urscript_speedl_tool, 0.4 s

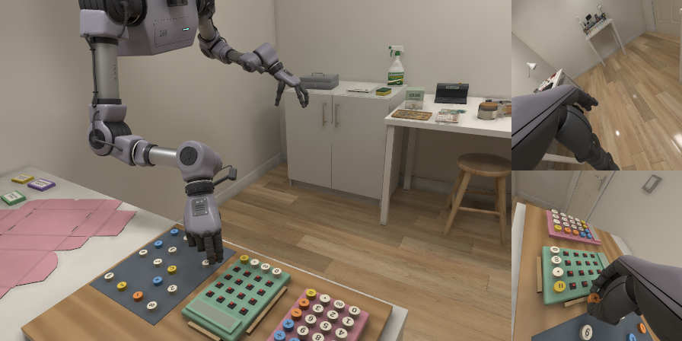R -130 509 667, 0 100 0, 16 0 -99, 14, tips 15 33 124, 22 62 125, 5 62 125, -12 42 56, -28 39 52. L 112 386 1453, 0 100 0, -92 0 40, 96, tips 15 12 123, 26 -105 124, 5 -106 125, -16 -106 122, -40 -102 103. Base. Camera 588, -3 42 91, 100 8 0

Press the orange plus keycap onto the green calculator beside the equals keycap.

speedl(in_tool([0.094, 0.033, 0.023, 0.02, 0.00, 0.17]), a=5) # right
rq_move(255) # right
set_thumb([0.000, 0.000, 0.000]) # right
set_index([0.000, 0.000, 0.000]) # right
set_middle([0.000, 0.000, 0.000]) # right
set_ring([0.000, 0.000, 0.000]) # right
set_little([0.000, 0.000, 0.000]) # right
speedl(in_tool([0.000, 0.000, 0.000, 0.00, 0.00, 0.00]), a=5) # left
rq_move(0) # left
set_thumb([0.000, 0.000, 0.000]) # left
set_index([0.000, 0.000, 0.000]) # left
set_middle([0.000, 0.000, 0.000]) # left
set_ring([0.000, 0.000, 0.000]) # left
set_little([0.000, 0.000, 0.000]) # left
set_base([0.000, 0.000, 0.000])
